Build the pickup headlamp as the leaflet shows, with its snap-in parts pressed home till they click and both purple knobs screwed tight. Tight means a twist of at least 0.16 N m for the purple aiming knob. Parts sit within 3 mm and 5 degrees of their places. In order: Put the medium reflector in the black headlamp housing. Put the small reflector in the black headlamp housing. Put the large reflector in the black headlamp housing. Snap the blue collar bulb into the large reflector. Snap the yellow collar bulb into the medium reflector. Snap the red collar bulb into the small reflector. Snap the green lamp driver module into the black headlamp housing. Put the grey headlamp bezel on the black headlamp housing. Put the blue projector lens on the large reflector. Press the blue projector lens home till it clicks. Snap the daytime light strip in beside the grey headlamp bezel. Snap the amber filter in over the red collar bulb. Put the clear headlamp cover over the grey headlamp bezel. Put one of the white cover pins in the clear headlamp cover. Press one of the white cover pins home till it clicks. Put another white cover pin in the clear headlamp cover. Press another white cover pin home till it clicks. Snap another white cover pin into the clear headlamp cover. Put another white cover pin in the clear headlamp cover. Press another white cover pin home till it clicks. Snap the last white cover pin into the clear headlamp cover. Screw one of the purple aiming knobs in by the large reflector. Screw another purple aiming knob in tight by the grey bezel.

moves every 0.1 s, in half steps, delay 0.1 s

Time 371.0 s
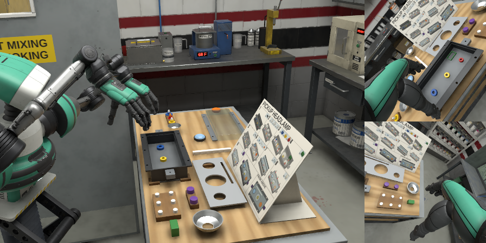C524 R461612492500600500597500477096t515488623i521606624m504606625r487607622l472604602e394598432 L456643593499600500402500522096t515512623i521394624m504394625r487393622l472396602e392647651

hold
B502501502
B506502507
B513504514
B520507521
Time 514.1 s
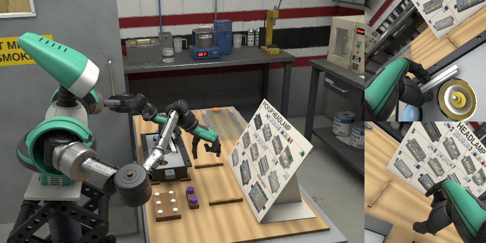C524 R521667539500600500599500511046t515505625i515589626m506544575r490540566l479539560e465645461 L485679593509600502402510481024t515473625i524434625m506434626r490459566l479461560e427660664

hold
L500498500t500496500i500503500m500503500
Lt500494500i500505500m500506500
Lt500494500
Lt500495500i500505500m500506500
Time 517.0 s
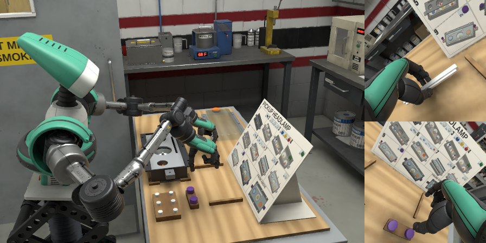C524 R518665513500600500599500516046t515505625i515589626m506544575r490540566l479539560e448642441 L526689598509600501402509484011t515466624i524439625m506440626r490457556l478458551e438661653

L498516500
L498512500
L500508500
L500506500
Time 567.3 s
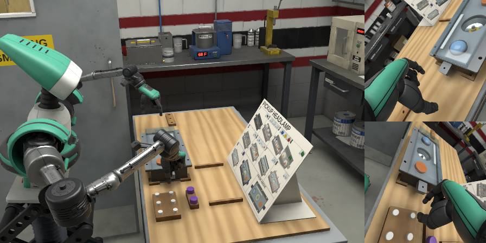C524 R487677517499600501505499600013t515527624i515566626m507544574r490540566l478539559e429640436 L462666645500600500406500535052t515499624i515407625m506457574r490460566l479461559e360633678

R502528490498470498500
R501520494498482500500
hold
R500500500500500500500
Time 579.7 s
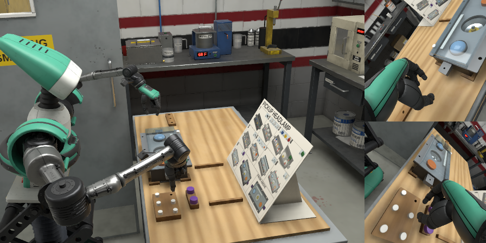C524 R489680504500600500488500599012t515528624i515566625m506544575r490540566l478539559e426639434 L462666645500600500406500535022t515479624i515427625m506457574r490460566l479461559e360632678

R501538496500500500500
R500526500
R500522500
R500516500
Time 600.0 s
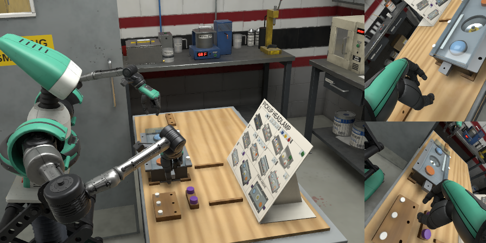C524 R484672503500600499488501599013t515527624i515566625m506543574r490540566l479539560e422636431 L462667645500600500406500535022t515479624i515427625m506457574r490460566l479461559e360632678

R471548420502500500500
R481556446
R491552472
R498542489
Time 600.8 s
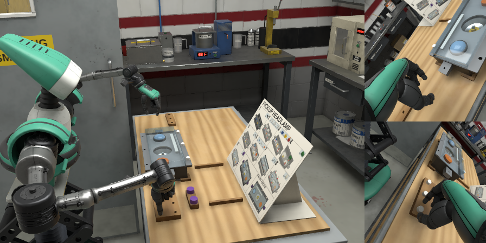C524 R479688488500600500488500599013t515527624i515566625m506543574r490540566l479539560e411637427 L462666645500600500406500535022t515479624i515427625m506457574r490460566l479461559e360632678

R500506500
hold
hold
hold
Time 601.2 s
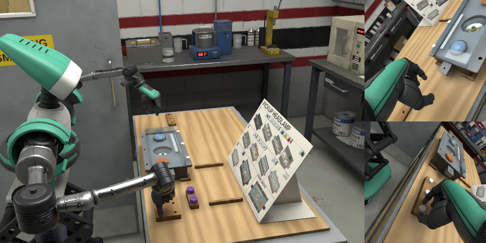C524 R479689488500600500488500599013t515527624i515566625m506543574r490540566l479539560e411637427 L462666645500600500406500535022t515479624i515427625m506457574r490460566l479461559e360632678

R500500500t500504500i500496500
hold
Rt500504500i500496500
Rt500504500i500496500
Ri500496500
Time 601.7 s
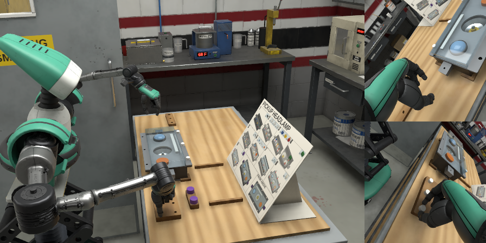C524 R479689488500600500488500599006t515532624i515562625m506543574r490540566l479539560e411637427 L462666645500600500406500535022t515479624i515427625m506457574r490460566l479461559e360632678

Rt500503500i500495500
Rt501500500i500499500
Rt501505498i501495498m500500499r500500499l500500499
Rt501507498i501493498m500500497r500500497l501500497
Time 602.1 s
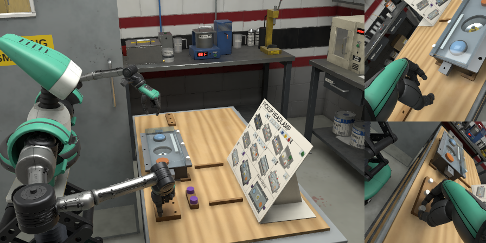C524 R479689488500600500488500599004t515532624i516560626m506544574r490540566l478539560e411637427 L462666645500600500406500535022t515479624i515427625m506457574r490460566l479461559e360632678

hold
R500500500t500508498i501493498m500500497r500500497
Rm500500497r500500497l500500498
Rm500500497l500500498
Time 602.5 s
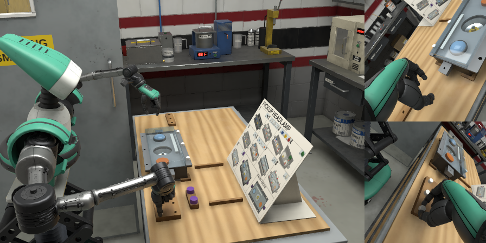C524 R479689488500600500488500599003t515533624i516559625m506544570r490540562l479539556e411637427 L462666645500600500406500535022t515479624i515427625m506457574r490460566l479461559e360632678

Ri501493498m500500497r500500497l500500498
Rt501508498m500500497r500500497l501501498
Rm500500497l501501498
Rm500500497r500501497l500501498
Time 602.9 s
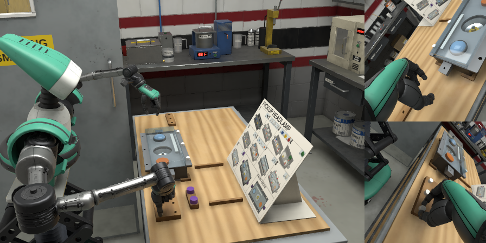C524 R479689488500600500488500599003t515534624i516559625m507544567r490540559l479540554e411637427 L462666645500600500406500535022t515479624i515427625m506457574r490460566l479461559e360632678

hold
Ri501492497m500500497l500501498
R500498500
R500490500m500501498r499501499l500501499
R500478500
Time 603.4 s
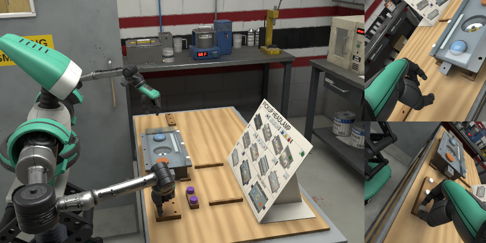C524 R479689488500600500488500599003t515533624i516559625m507544563r490541557l479541551e411637427 L462666645500600500406500535022t515479624i515427625m506457574r490460566l479461559e360632678

R500468500
R498460502r500502499
R496444512
R494428525
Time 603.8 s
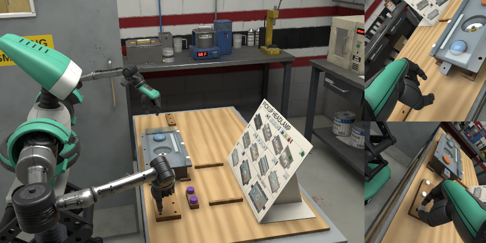C524 R479683488500600500488500599004t515533624i516559625m507545562r490543556l478542551e412636427 L462666645500600500406500535022t515479624i515427625m506457574r490460566l479461559e360632678

R489424555
R482436584
R476452604
R475464609e551492523
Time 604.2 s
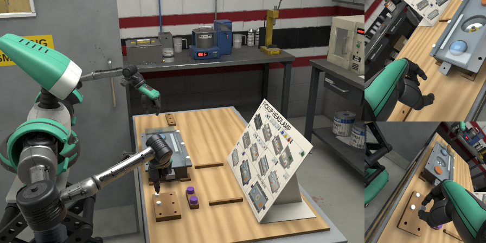C524 R477670498500600500488500599004t515533624i516559625m507545562r490543556l478542551e416636429 L462666645500600500406500535022t515479624i515427625m506457574r490460566l479461559e360632678

R475474613
R475480613
R474486615
R474486615502500500500
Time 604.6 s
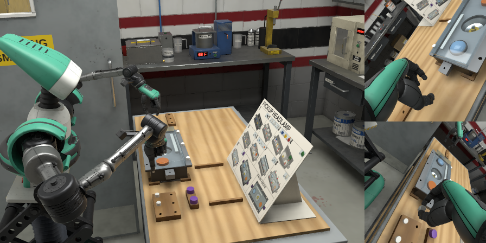C524 R472664521500600499488501599004t515533624i516559625m507545562r490543556l478542551e427635435 L462666645500600500406500535022t515479624i515427625m506457574r490460566l479461559e360632678

R474490617e569488558
R474492617e568482566
R476494618502500500500
R476494616
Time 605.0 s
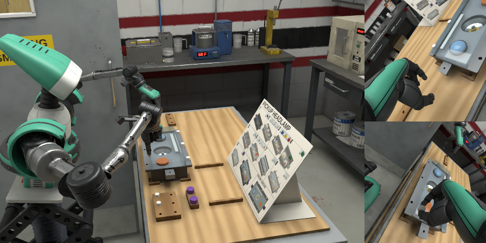C524 R467662547500600499488501599004t515533624i516559625m507545562r490543556l478542551e445632450 L462667645500600500406500535022t515479624i515427625m506457574r490460566l479461559e360633678

R474498615
R474500615502500500500e551484592
R474502617e545480597
R476504618e538482602
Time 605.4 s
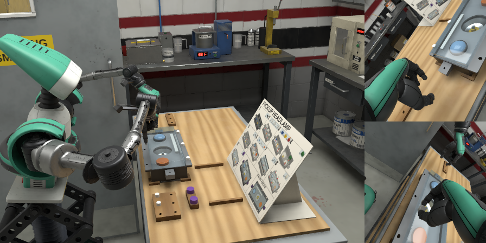C524 R462661571499600499487501599004t515533624i516559625m507545562r490543556l478542551e456629469 L462667645500600500406500535022t515479624i515427625m506457574r490460566l479461559e360633678

R476506616e529486602
R476512616e523490605
R477518614e515494604
R478528608502500500500e507502601
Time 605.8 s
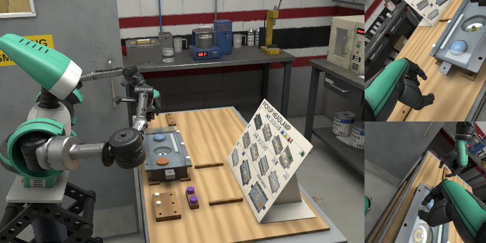C524 R456663595500600499487501599004t515533624i516559625m507545562r490543556l478542551e461627491 L462667645500600500406500535022t515479624i515427625m506457574r490460566l479461559e360633678

R486536585
R491544555
R498534524
R501514506
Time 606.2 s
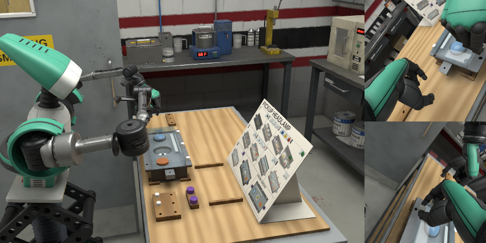C524 R453671610500600499487501599004t515533624i516559625m507545562r490543556l478542551e461629503 L462667645500600500406500535022t515479624i515427625m506457574r490460566l479461559e360632678

hold
hold
hold
R502506500500500498500
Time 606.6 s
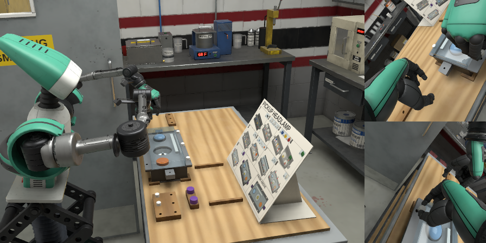C524 R453672610500600500487500599004t515533624i516559625m507545562r490543556l478542551e461629503 L462666645500600500406500535022t515479624i515427625m506457574r490460566l479461559e360632678

R502512500499500496500
R502514498
R500512500
R500512500
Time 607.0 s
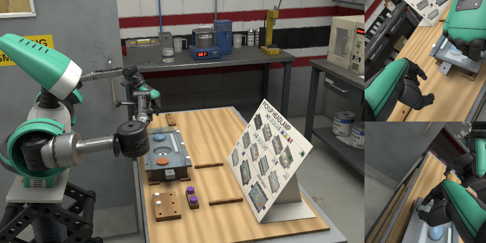C524 R454674610502600499487501599004t515533624i516559625m507545562r490543556l478542551e461630503 L462667645500600500406500535022t515479624i515427625m506457574r490460566l479461559e360632678

R500512500
R500508500
hold
hold
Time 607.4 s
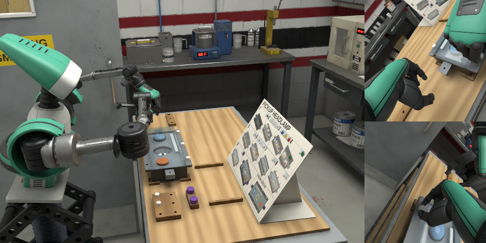C524 R454675610502600499487501599003t515533624i516559625m507545562r490543556l478542551e461631503 L462666645500600500406500535022t515479624i515427625m506457574r490460566l479461559e360632678

R500508498t502513496i502489497
R500512498t502515495i502487496
R500516498
R500516500i502486495
